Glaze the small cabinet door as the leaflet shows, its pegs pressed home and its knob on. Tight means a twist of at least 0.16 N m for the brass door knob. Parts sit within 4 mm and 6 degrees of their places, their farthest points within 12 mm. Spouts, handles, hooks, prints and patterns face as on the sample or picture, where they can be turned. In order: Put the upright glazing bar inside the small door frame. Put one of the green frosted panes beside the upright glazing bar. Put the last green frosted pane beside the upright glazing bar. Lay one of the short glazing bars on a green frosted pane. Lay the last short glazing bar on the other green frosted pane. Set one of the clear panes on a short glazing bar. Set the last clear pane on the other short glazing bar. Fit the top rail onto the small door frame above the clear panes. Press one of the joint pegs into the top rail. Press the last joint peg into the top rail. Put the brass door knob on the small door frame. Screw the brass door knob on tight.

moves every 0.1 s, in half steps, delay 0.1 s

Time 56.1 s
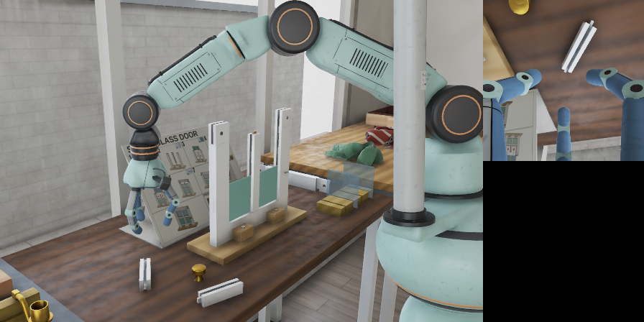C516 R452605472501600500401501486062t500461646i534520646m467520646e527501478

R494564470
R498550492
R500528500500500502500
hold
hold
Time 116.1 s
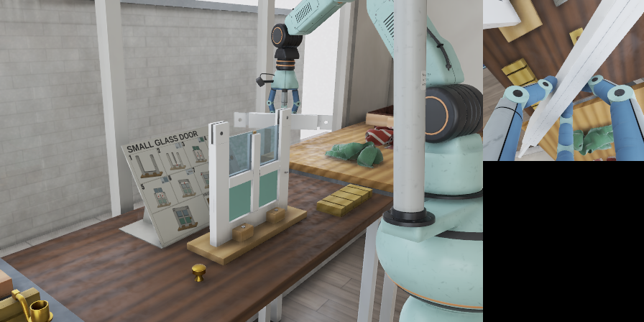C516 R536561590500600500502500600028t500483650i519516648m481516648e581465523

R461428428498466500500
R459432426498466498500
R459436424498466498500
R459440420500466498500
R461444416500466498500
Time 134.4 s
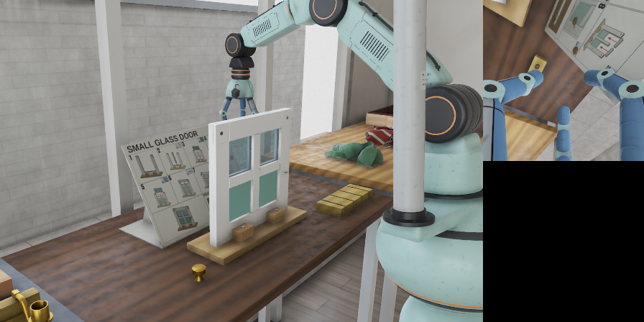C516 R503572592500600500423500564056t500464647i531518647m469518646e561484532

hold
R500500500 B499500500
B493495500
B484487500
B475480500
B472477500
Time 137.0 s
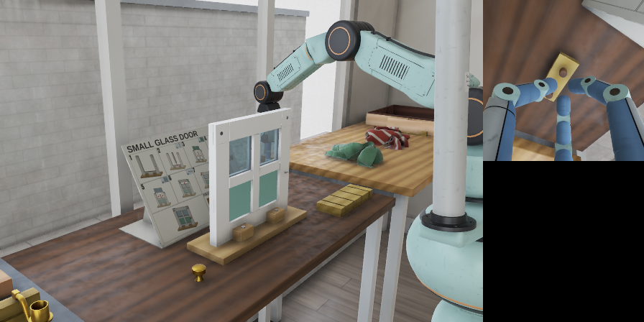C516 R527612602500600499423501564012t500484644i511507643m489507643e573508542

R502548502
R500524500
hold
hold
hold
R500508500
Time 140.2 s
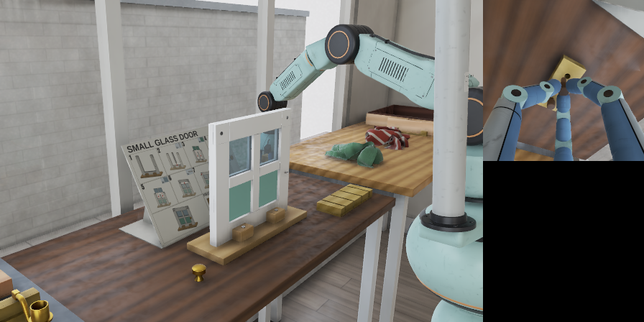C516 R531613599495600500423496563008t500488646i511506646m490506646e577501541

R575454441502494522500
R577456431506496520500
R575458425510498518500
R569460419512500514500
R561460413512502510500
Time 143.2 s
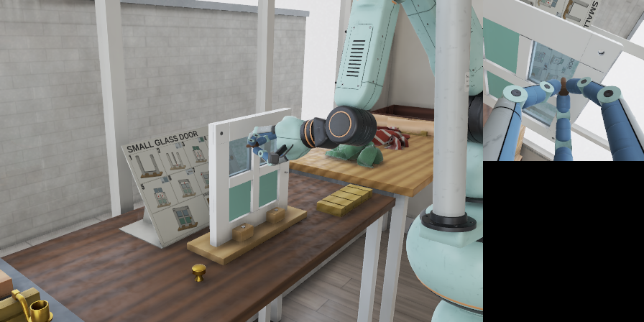C516 R511562492430525566496405531008t500488646i511506646m490506646e576463467

R472484466516492532500
R472486480516494528500
R470490494514496522500
R468494510508498514500
R472498520
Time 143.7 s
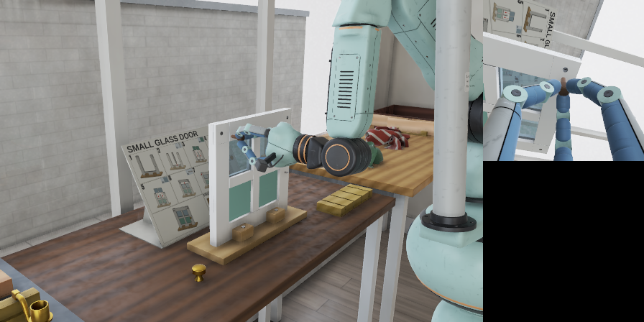C516 R503558488424500564516403520008t500488646i511506646m489506646e565473462

R484500516
hold
hold
hold
R496500502
R492500506
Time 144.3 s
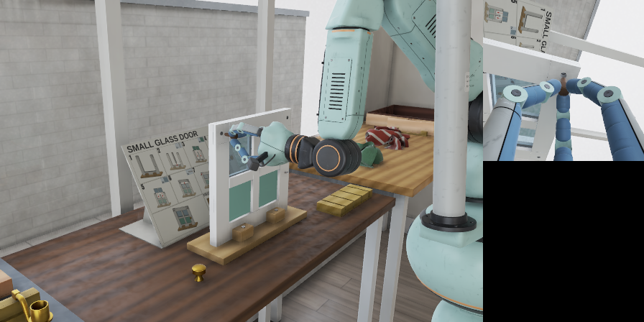C516 R501558490423500564516403520008t500488646i511506646m489506646e564473464

R490500506
R490502506
R492502508
R492500508
hold
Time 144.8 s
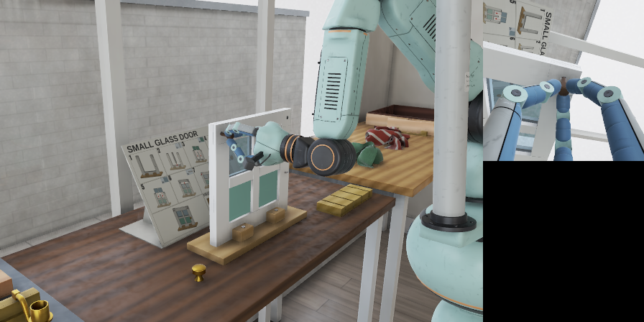C516 R498558492423500564516403520008t500488646i511506646m489506646e563474465

hold
hold
R496500504t500521487i472485478m526485480
R490500508t500527481i465481468m534481470
R488500510t500528481i465480467m534481469
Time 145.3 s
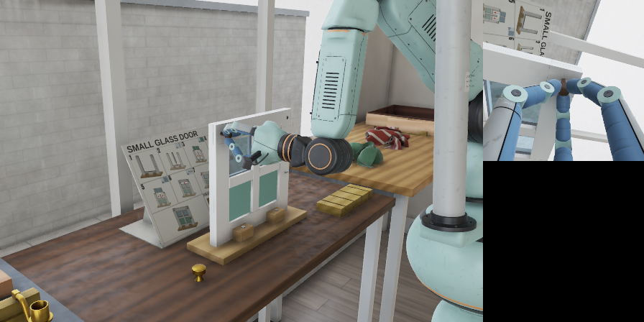C516 R497558493423500564516403520007t500489646i510506646m489506646e563474466

R488500510
R486500510
R486500510
R486500512
R484500512
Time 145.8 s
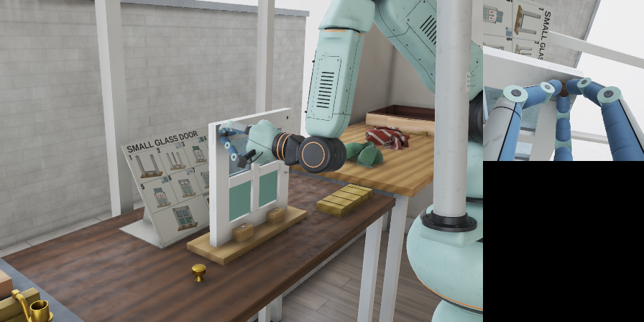C516 R495558495423500564516403520007t500489645i510506646m489506646e562474468

hold
R488500508t500527481i466480469m535481469
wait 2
R492500504t500515492i481489487m520489487
R496500500t500500501i499500500m501500500
R502500496t500498500i502501500m498501500
R510500490t500496500i503502500m497502500
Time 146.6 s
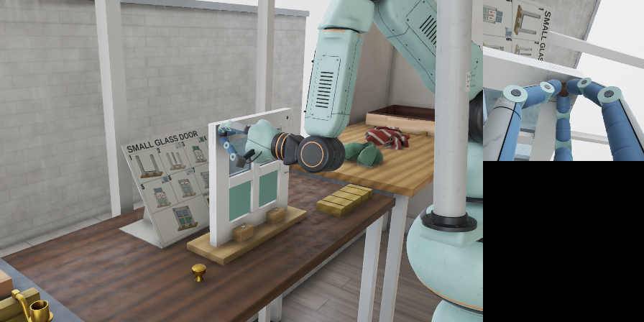C516 R495558495423500564516403520010t500488646i511507646m488506646e562474468

R528500476498500498500t500493499i506503499m495503499
R544502468498500496500t500493500i506503500m494504500
R544506480492506486500m496503501
R536510498486512476500t500498501
R532512512484514472500
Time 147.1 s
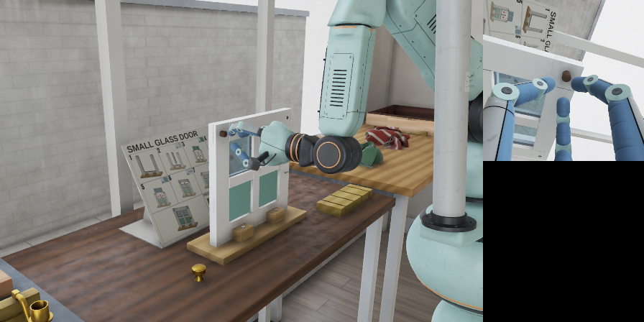C516 R503559490426509566510403524025t500480646i517510646m482510647e569469464

R530516520482512470500
R528518524482512470500
R528518530480512470500
R526520534480510470500
R526520538480510470500
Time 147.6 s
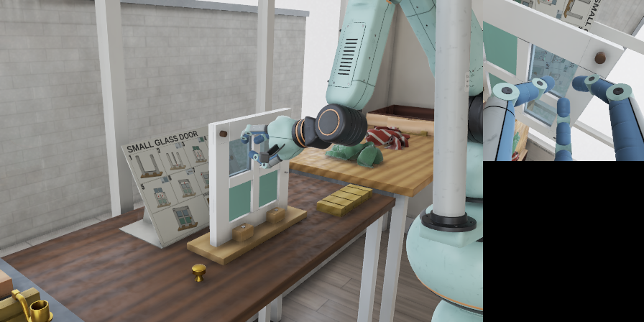C516 R512565497440539570487409540026t500479647i518511646m482511647e581460471

R528524544478508470500
R530526548476506470500
R532528550476504472500
R536530556476502472500
R539534560476498474500
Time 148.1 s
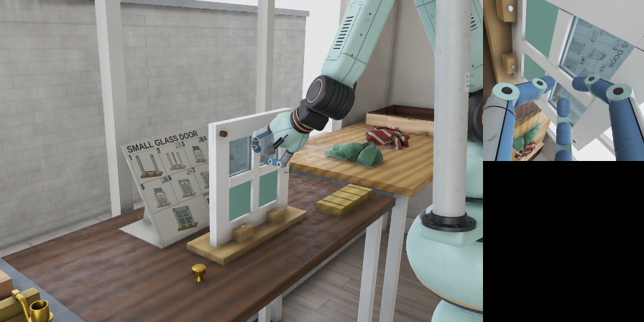C516 R520572508457565563468424557026t500479647i518511646m482511647e589456479

R543538566474494476500
R537534574474490484500
R531530580478486494500
R543532580480486496500
R559534575480490492500
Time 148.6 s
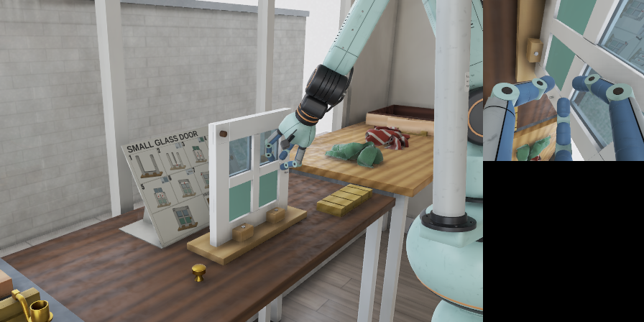C516 R532582528465584540451447569026t500479647i518511646m482511647e597455493

R557528559486494490500
R550524544492498492500
R546522538494498492500
R546520538494498492500
R542518540494500494500
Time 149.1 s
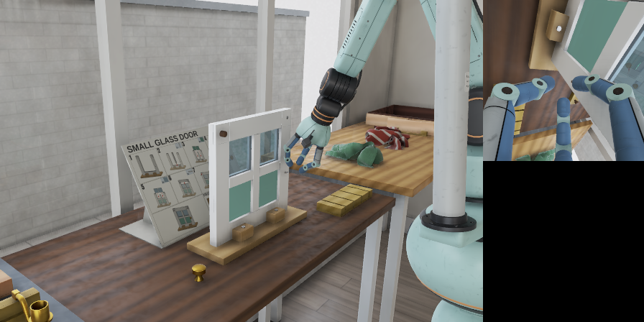C516 R545589541469590529444458572026t500479647i518511646m482511647e599456500

R540518542496500494500
R540518542498500492500
R540520546498500492500
R533522566496500494500
R523526588494498496500
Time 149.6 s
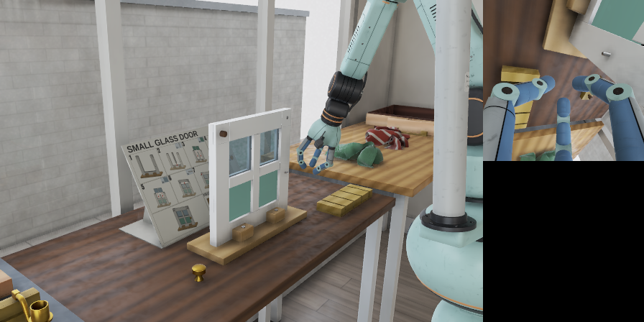C516 R556594553475593525441464573026t500479647i518511646m482511647e599458507

R501528598492498498500
R477526602490500498500
R459524598488500496500
R449524596486500494500
R451524596484504488500
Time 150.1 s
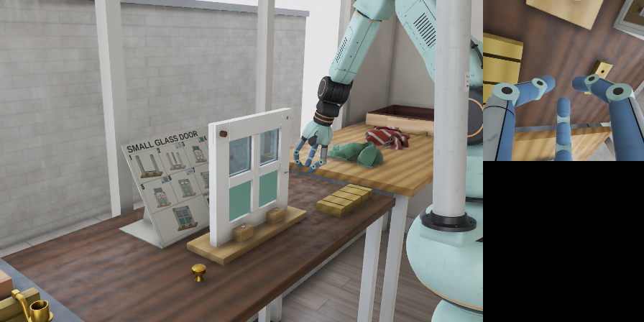C516 R555601578477596516439473575026t500479647i518511646m482511647e595469525

R453524596486506482500
R449524596488506480500
R445524592490506480500
R449532582492506484500
R455540568494506488500
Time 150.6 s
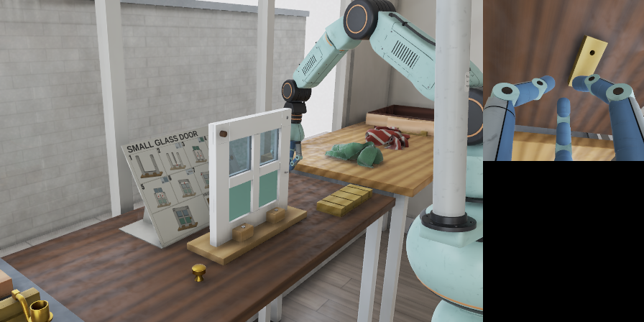C516 R542608604494600502440495580026t500479647i518511646m482511647e583495542

R472546540498504492500
R488544514
R496526502
hold
hold
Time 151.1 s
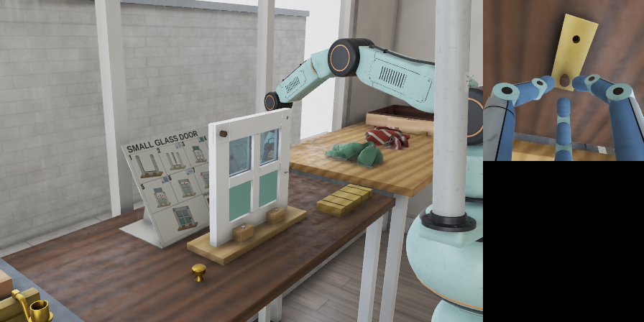C516 R536619613501600499443501582026t500479647i518511646m482511647e577516548

hold
hold
hold
R498498502
hold
hold
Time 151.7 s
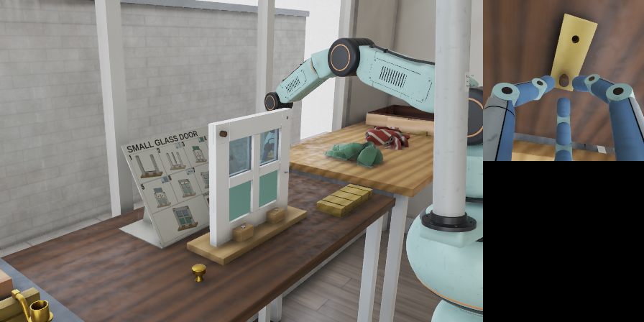C516 R536618613501600500443501582026t500479647i518511646m482511647e577516548

hold
R500510500
R500520500
R500524500
R500522500
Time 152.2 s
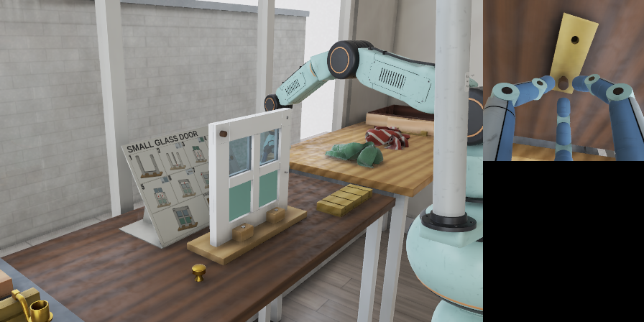C516 R536622613501600500443501582026t500479647i518511646m482511647e577518549

R500514500
hold
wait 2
Rt500505500i497498501m505497500
hold
Rt500505500i496497500m505497499
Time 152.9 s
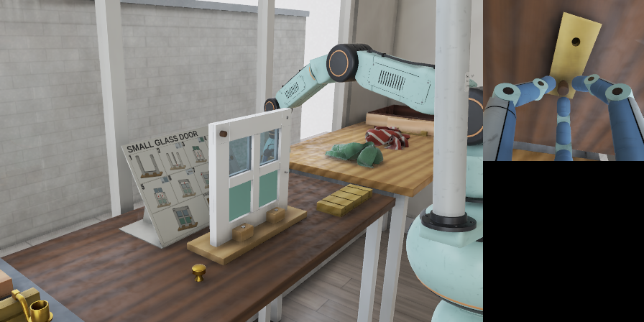C516 R536624613501600500443501582022t500482647i517510647m484510647e577519549

Rt500505500i495497500m505497500
Rt500505500i495497500m505497500
Rt500505500i495497500m505497500
Rt500502499i496498498m504498498
Rt500508495i489494493m511494493
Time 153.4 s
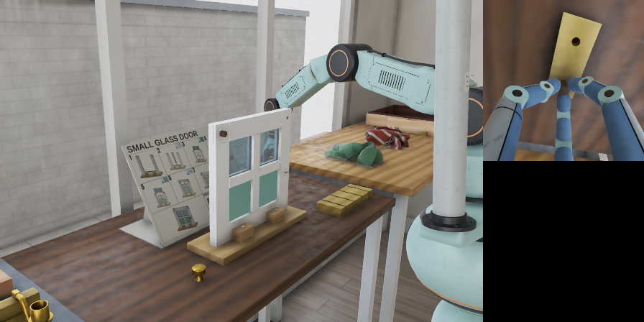C516 R536623613501600500443501582011t500487647i512507648m489507648e577519549

Rt500513492i483490488m517490488
Rt500515492i481489487m519489487
hold
hold
R500482500
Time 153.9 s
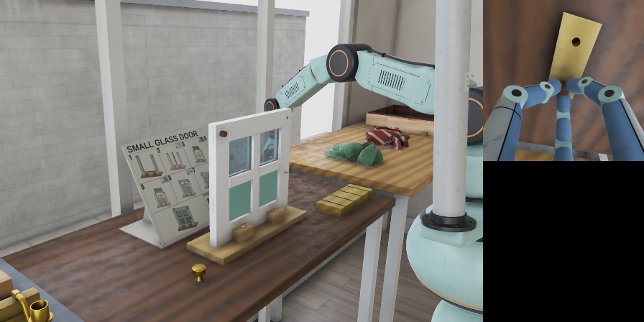C516 R536624613501600500443501582008t500488646i511506646m490506646e577519549

R502462498502500502500m518490488
R506450496508500504500
R510444494514498506500
R514446492522496510500
R518446490528496514500
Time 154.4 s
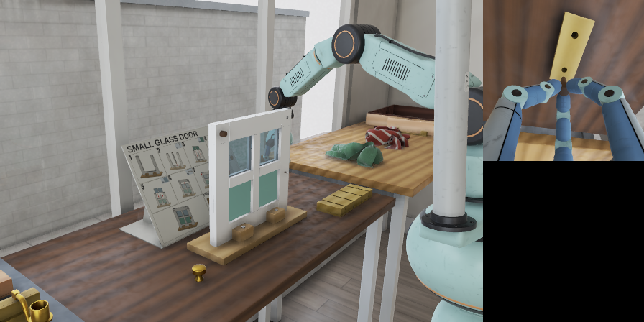C516 R537611612495599511442489581008t500488646i511506646m490506646e580502544

R524446488532496514500
R526448488532496514500
R524450486530496516500
R522450486530496516500
R522452486528494518500
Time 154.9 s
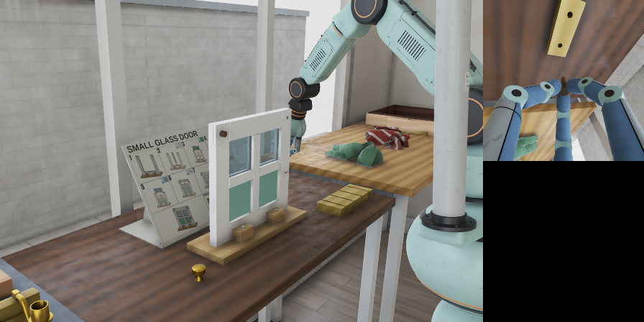C516 R544596610480590539443457570008t500488646i511507646m490506646e589479533

R520452484528492520500
R522450486528492520500
R524450488528494520500
R526452490526494520500
R526454492526492520500
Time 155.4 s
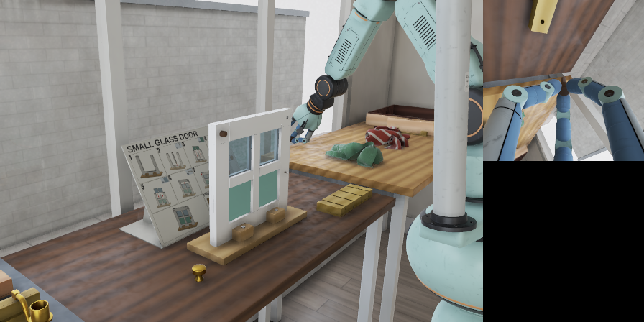C516 R549584607463574557449433554008t500488646i511507646m490506646e596469525

R520460490522492518500
R512470490514492514500
R504484494508494508500
hold
hold
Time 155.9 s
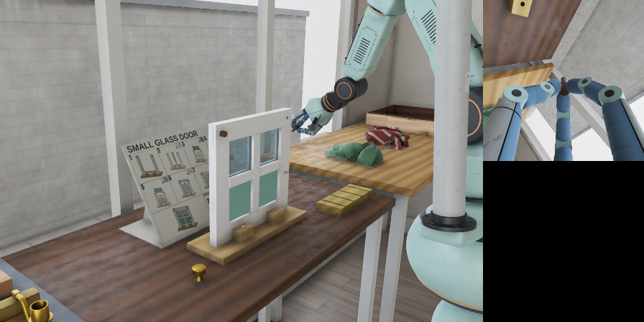C516 R552575605451559564455420540008t500488646i511507646m490506646e602465522

R500500500
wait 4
B497501500
R502500500 B488505500
B475511500
R502496492 B462516500
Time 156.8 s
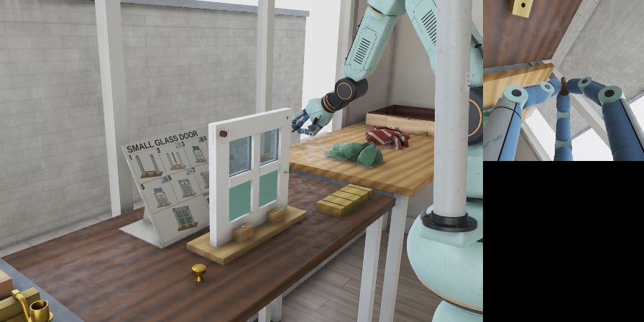C516 R553576602451560563455420540008t500488646i511507646m490506646e603464517

B452520500
B447522500
R500500500 B445523500
B448521501
B452519501
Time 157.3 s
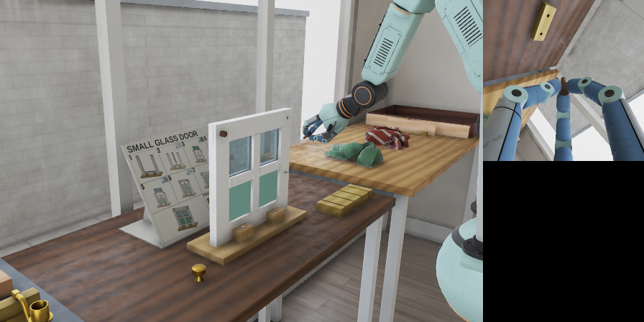C516 R559575575451559564455420540008t500488646i511507646m490506646e609464493

B461516500
B473511500
Ri483489488 B487505500
hold
hold
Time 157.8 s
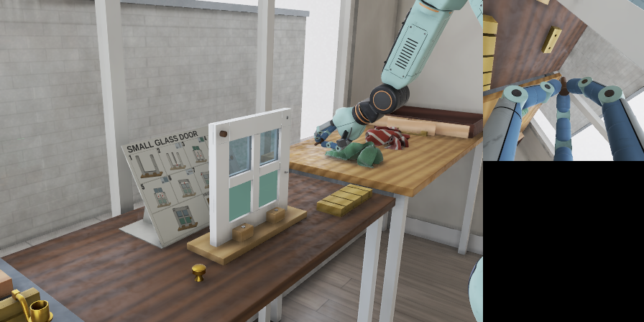C516 R564574555451559564455420539008t500488646i511506646m490506646e614464473

hold
hold
hold
hold
hold
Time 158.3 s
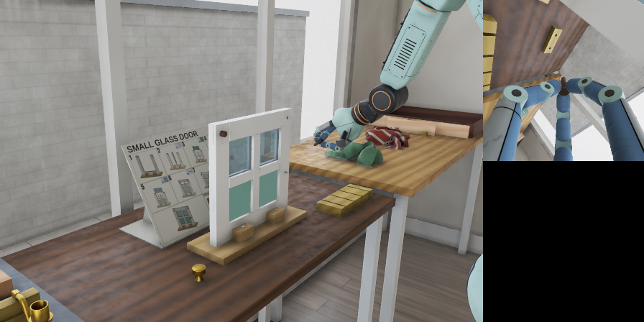C516 R564575556451559564455420540008t500488646i511506646m490506646e614464474

R494492490506498508500
R488484480512494516500
R484476472516492520500
R480472468518492526500
R478472466518492528500
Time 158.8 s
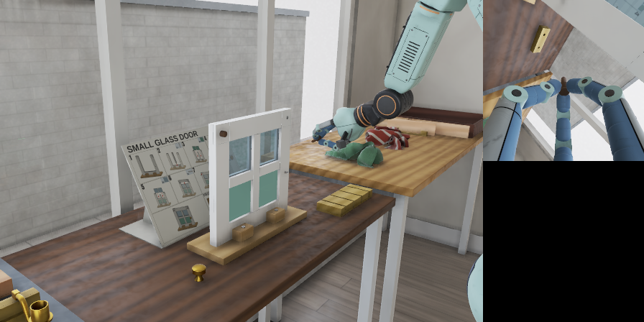C516 R561571553443549566462413532008t500488646i511506646m490506646e614464473

R478472466520490528500
R478472466520490528500
R478472466520490528500
R478472468520490528500
R478474472520490528500
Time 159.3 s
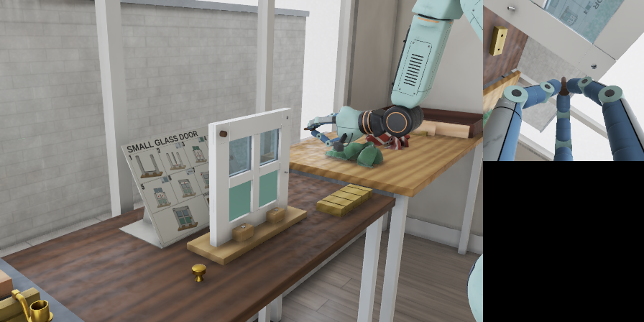C516 R554562543428518567486402511008t500488646i511506646m490506646e610468478

R476482486516492522500
R474490504510496514500
R472496516
R474500518502498502500
R484500512
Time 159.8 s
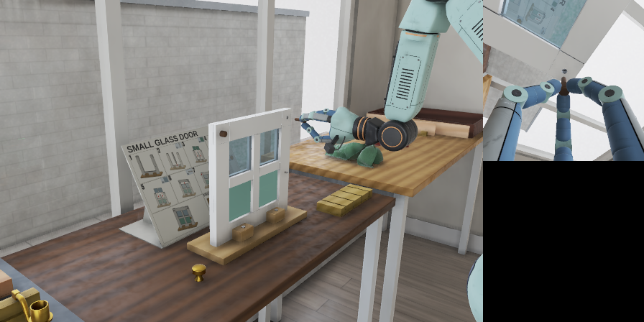C516 R547558542423501564500400501008t500488646i511506646m490506646e605474482

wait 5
R500500502
hold
hold
hold
R496500504
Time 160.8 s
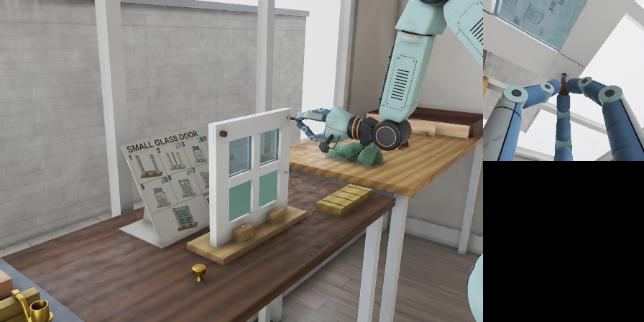C516 R546558543423501564500400501008t500488646i511506646m490506646e605474482

R492500508
R490500508
R490500506
R492500506
R492500506
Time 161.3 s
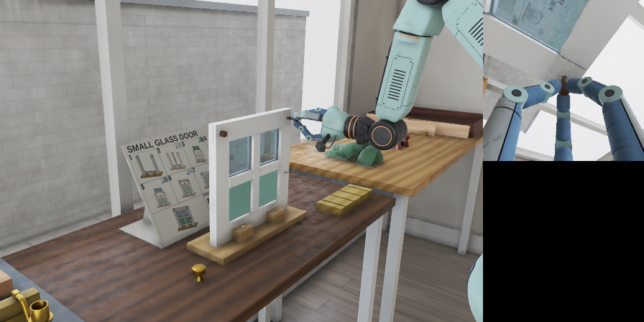C516 R544558545423500564500400500008t500488646i511506646m490506646e604475482

R494500504
R498500502
hold
hold
R496500504t500517490i479488486m522489485
R490500508t500526482i469482474m532483472
